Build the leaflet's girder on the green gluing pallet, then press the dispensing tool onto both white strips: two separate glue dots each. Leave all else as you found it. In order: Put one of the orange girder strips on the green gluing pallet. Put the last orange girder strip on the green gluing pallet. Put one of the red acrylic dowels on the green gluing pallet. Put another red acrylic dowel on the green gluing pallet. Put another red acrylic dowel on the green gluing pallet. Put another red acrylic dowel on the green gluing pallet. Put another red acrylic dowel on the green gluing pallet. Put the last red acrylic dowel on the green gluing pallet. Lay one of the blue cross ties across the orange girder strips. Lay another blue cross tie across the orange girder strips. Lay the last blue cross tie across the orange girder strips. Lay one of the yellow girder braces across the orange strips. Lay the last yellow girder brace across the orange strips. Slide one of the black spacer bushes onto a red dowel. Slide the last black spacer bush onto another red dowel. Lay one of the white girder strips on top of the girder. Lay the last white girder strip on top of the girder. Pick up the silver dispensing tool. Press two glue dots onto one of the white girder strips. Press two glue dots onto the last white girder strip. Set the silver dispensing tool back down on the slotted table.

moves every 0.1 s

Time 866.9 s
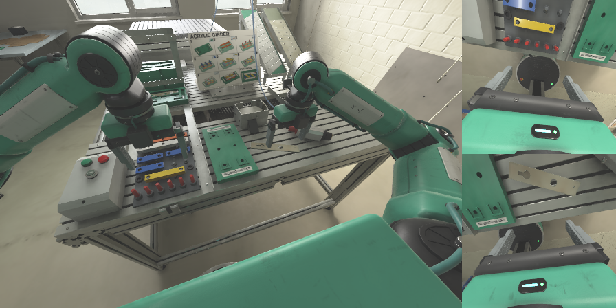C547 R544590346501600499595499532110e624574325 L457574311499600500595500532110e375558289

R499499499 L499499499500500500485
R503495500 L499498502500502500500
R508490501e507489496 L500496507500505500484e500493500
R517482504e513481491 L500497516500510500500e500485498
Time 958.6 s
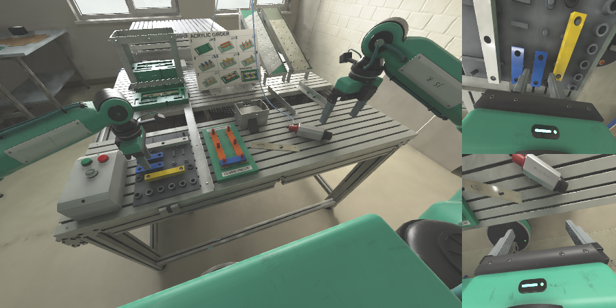C547 R586576360501600499595499532110e646557300 L426609337500600500532500405041e359562272

Le500502500
hold
hold
hold
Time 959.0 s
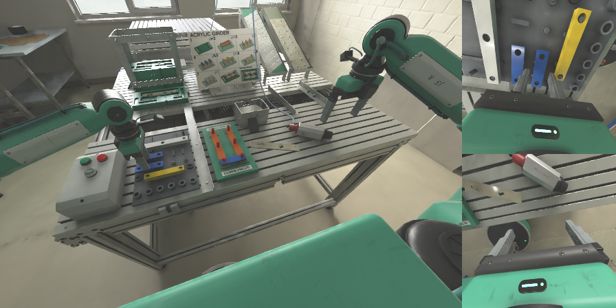C547 R586576360501600500595499532110e646557300 L425609337500600500532500405041e359562272

hold
hold
Re500495500 L500505498
L500510498
L500512499
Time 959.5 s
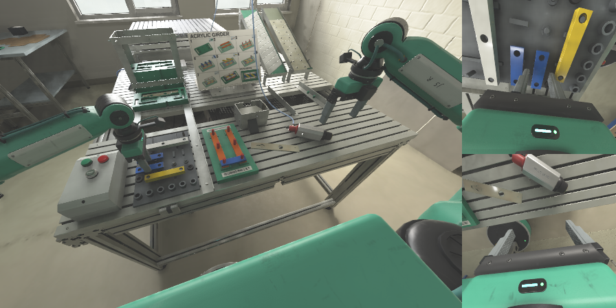C547 R586577360501600500595499532110e646557300 L425613337500600500532500405041e359564271

L499511499
L499506499
hold
hold
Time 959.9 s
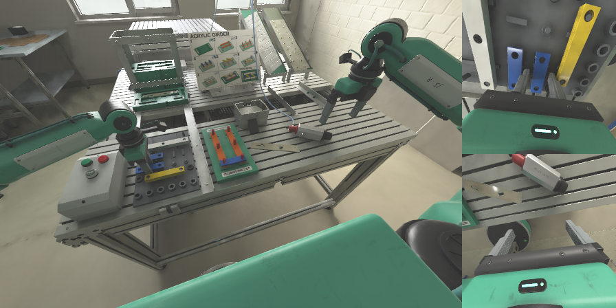C547 R586577360501600499595499532110e646557300 L425616337500600500532500405041e359565271

L500499499501500500460
hold
hold
hold
L499498499
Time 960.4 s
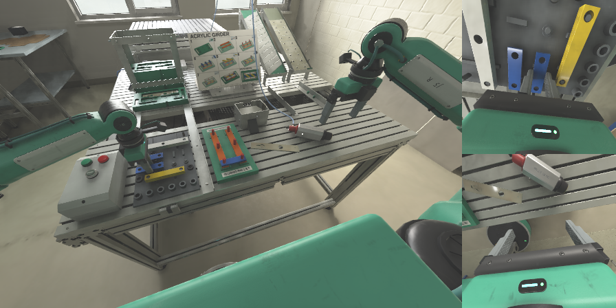C547 R586577360501600500595499532110e646557300 L425616337500600501532501405025e359565271

L499492499
L501484499
L509479502
L519478506
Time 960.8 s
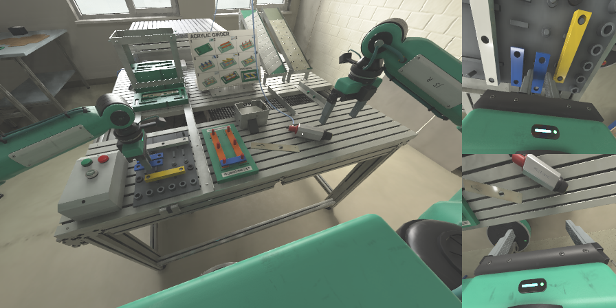C547 R586577360501600500595499532110e647557300 L427610338500600501532501405025e360563273

L532480511499501500500
L542484515
L547487517500501500500e535492535
L549490517e538491534
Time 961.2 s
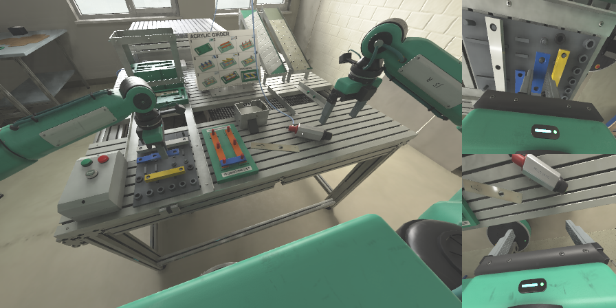C547 R586577360501600499595499532110e646557300 L443604344499600500531500405025e371560286

L549492517
L549493518
L549494518501501499500
L549496517
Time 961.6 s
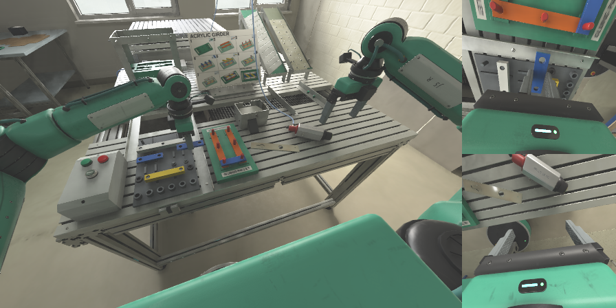C547 R586577360501600500595499532110e646557300 L464601353500600500530500405025e389557299

L549497517e547495523
L549498518e548496520
L546500517500501499500e547499517
L540503514e543501514
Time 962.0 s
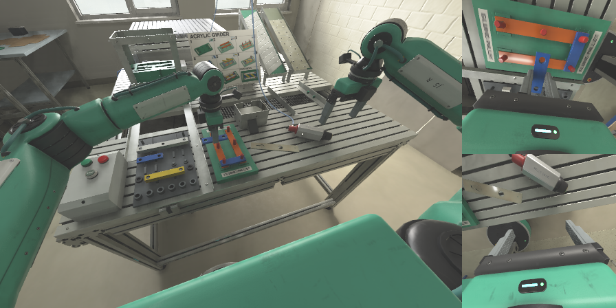C547 R586577360501600500595499532110e646557300 L485601361500600499529499404025e409556308

L527506509e529501508
L514508505
L504505502
hold
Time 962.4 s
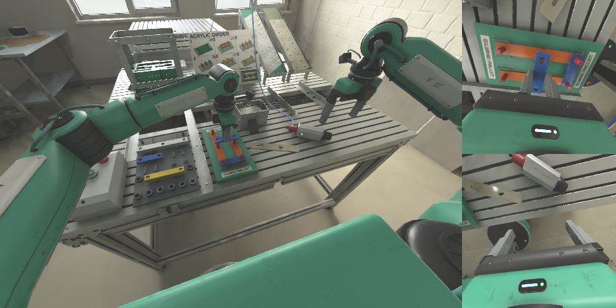C547 R586577360501600500595499532110e646557300 L493603364500600500529500404025e417557310

hold
hold
hold
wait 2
L499500498501499501500
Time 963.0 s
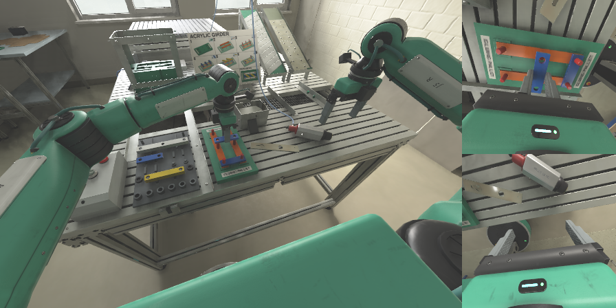C547 R586577360501600500595499532110e646557300 L493604364500600500529500404025e417557310

L499501498501497501500
L499502498500497501500
L499503499
L499504499
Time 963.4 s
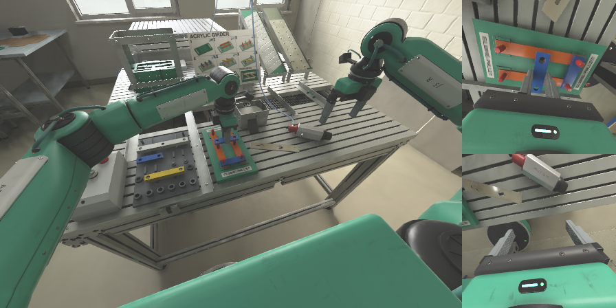C547 R586577360501600500595499532110e646557300 L493605364499600500532500405025e417557310

L500504499
L500505498
L499505498
L499504499
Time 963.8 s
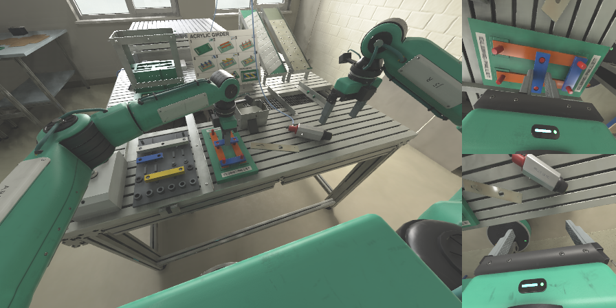C547 R586577360501600500595499532110e646557300 L493607364499600500532500405025e417559310

L499504499
L499505499
L499505499
L500504499
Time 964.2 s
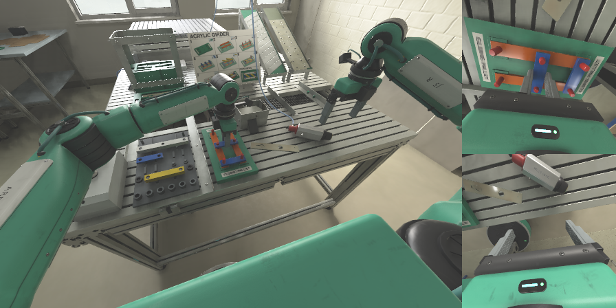C547 R586577360501600500595499532110e646557300 L493610364499600500532500405025e417560310

L500504498
L499504498
L499504499
L499503499
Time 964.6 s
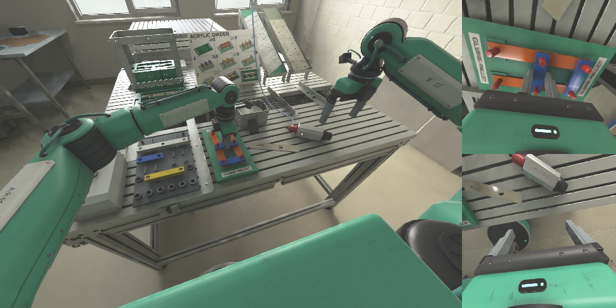C547 R586577360501600500595499532110e646557300 L493612364499600500532500405025e417561310

hold
hold
hold
L500500499500500500512
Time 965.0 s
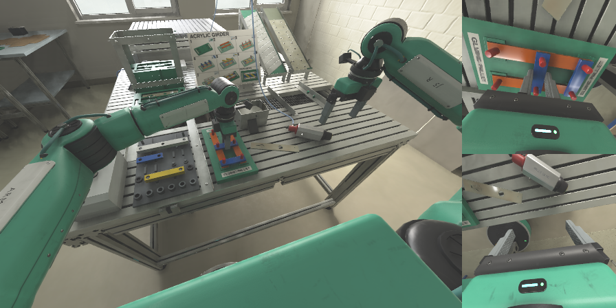C547 R586577360501600500595499532110e646557300 L493612364499600500532500405025e417562310

hold
hold
L499498499
L498495499
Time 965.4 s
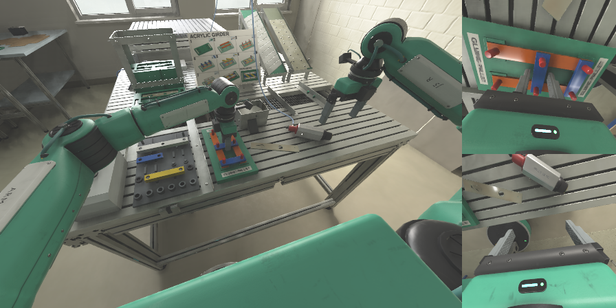C547 R586577360501600500595499532110e646557300 L493612364499600500532500405037e417562310

L497489498
L488486496500500500504
L473487494
L459490491e464495490
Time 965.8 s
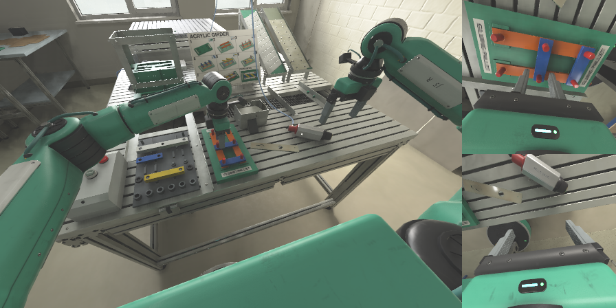C547 R586577360501600499595499532110e646557300 L485607362499600500532500405041e411560309

L449493489
L445495489
L444497488
L445498488500500500500e455501476
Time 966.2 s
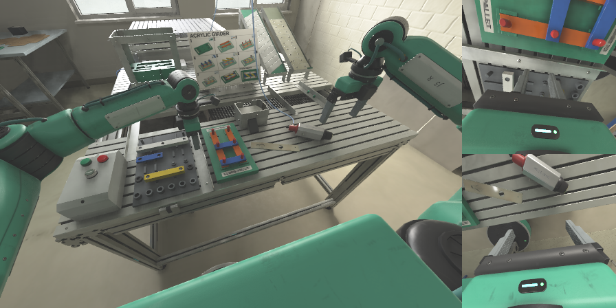C547 R586577360501600500595499532110e646557300 L462605357499600500532500405041e392559301

L444500488e457500474
L444500489500500500500e459501472
L444502489e463501472
L446503489
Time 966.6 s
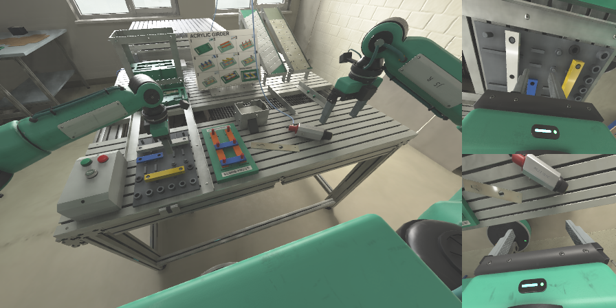C547 R586577360501600499595499532110e646557300 L441606353500600501532501405041e374559288

L447504489
L455506490
L468508493500500500500
L483507496
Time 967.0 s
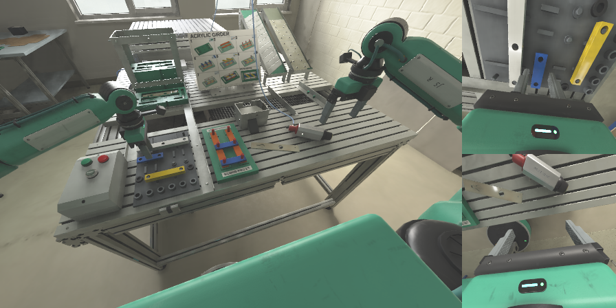C547 R586577360501600500595499532110e647557300 L422610349500600500532500405041e363561277

L493504498
hold
L499499499500500500500
hold
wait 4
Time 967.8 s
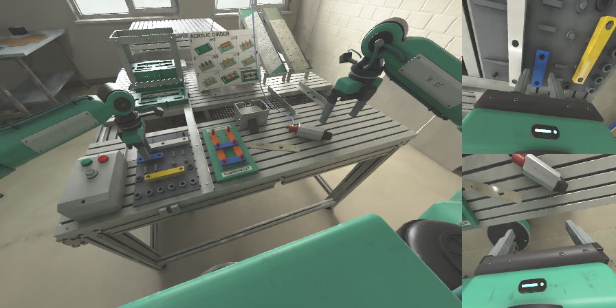C547 R586577360501600500595499532110e646557300 L421610349500600500532500405041e362562276

L500505498
L500511498
L500513498
L500511499
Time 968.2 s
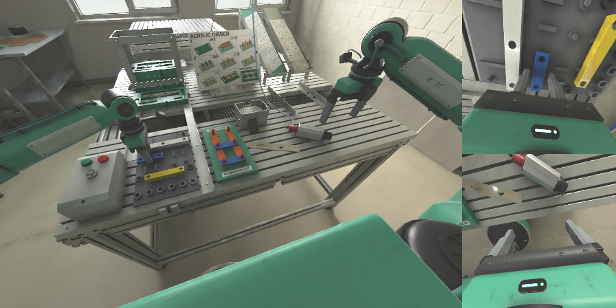C547 R586577360501600500595499532110e646557300 L421614349500600500532500405041e362564276

L500506499
hold
L499499499
L499499499500500500460
hold
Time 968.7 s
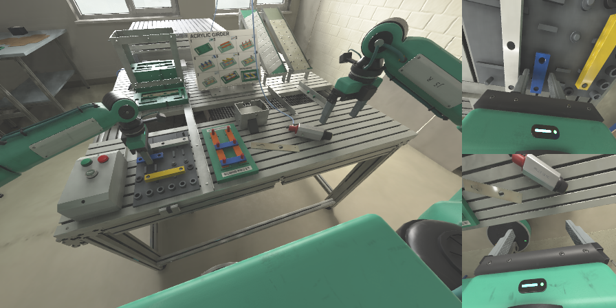C547 R586577360501600500595499532110e646557300 L421616349500600500532500405034e362565276

hold
hold
L500495499
L500488499
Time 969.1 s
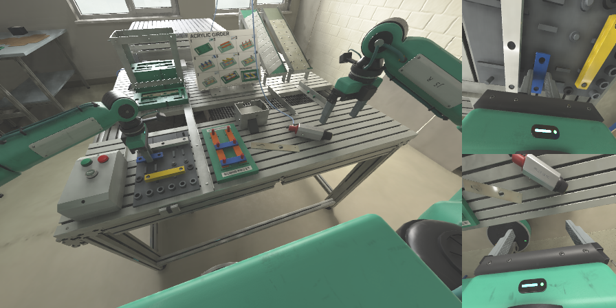C547 R586577360501600500595499532110e646557300 L421615349500600500532500405025e363565276

L504481501e504488506
L512478505
L524479511500501500500
L536482518
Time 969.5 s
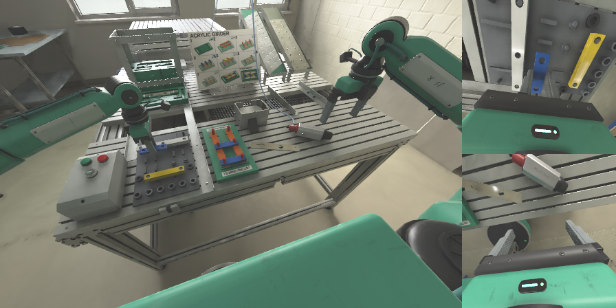C547 R586576360501600500595499532110e646557300 L427606352500600500531500405025e366559281

L544486522
L547489523
L547491523501501500500
L547492524e544493529
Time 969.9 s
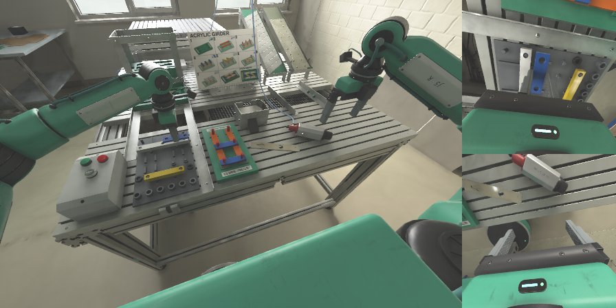C547 R586577360501600499595499532110e646557300 L446602362499600500531500405025e382557295

L547493524e546491526
L547495524
L547497523500501499500
L547498523
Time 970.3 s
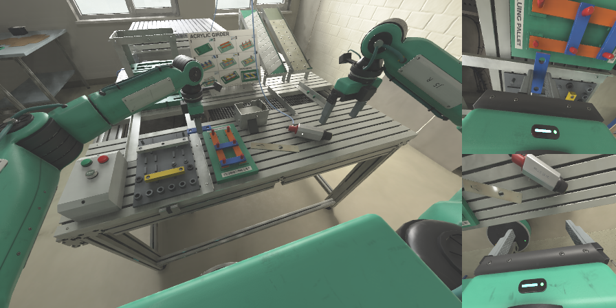C547 R586577360501600499595499532110e646557300 L466601373500600499530499405025e403555306

L545500523
L542502521
L533504516
L520507510e529499504
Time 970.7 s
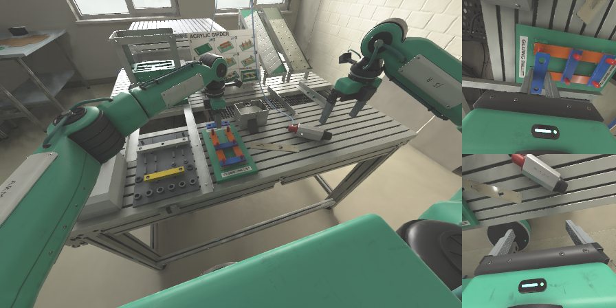C547 R586577360501600500595499532110e646557299 L485602383500600499530499404025e424555311

L508508504e513502501
Le505502500
L499500499
hold
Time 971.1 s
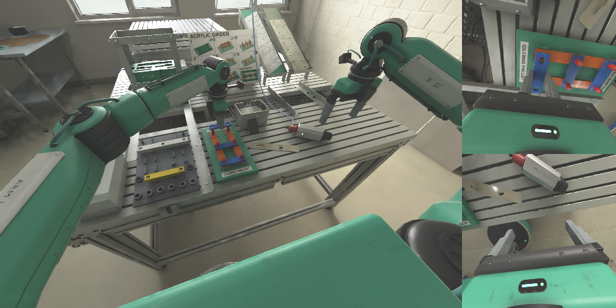C547 R586577360501600500595499532110e646557300 L486604384500600500530500404025e427555312

L500498499500501500500
L499499498
hold
hold
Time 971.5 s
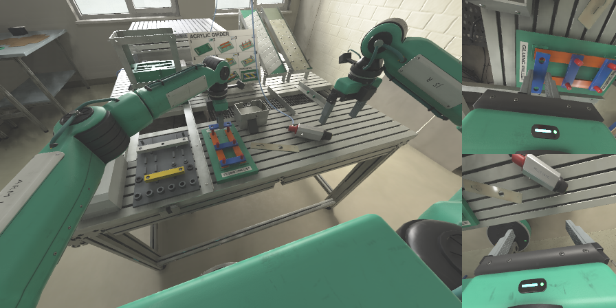C547 R586577360501600500595499532110e646557300 L486604384500600500529500404025e427555312

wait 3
L499499499500499500500
L499501499500497501500
L499502498501496501500
L500503498
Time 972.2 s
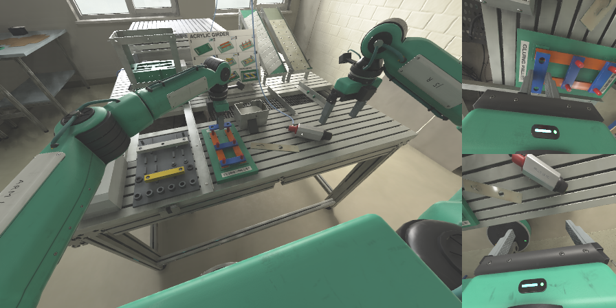C547 R586577360501600499595499532110e646557300 L486605384499600501533501405025e427555312

L499504498
L499505499
L499504499
L499504499
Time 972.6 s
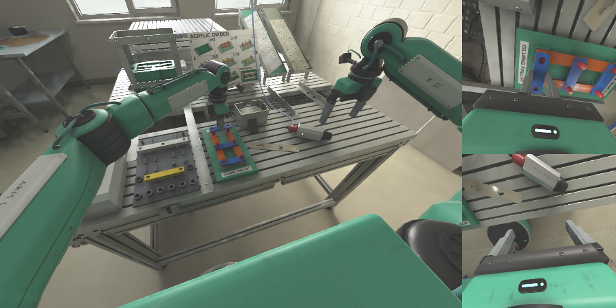C547 R586577360501600500595499532110e646557300 L486607384499600500533501405025e426557312

L499504498500500500500
L499504498
L499504499
L499504499
